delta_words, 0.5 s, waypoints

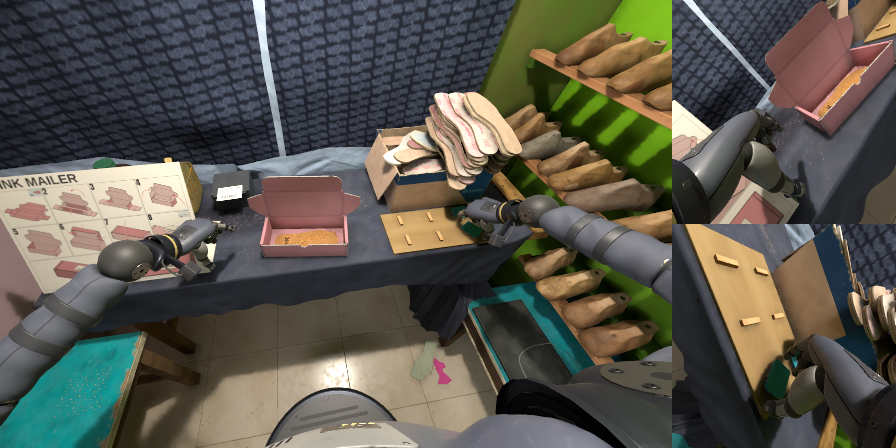R 417 596 487, 24 95 19, -61 0 79, 49, tips 15 3 124, 15 90 126, 7 44 75, -10 40 66, -22 39 60. L -294 530 368, 9 96 25, -31 27 -91, 61, tips 15 5 124, 15 -99 126, 6 -44 75, -10 -40 66, -21 -39 59. Base. Head -10 50. Camera 1377, 0 77 64, 100 0 0

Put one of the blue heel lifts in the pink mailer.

R down 5 tipaway 0 close 7t500508500i500494500m500500499r500500499l500500500 L right 0 close 1t500500500i500500500m500500500r500500500l500500501 B500500500
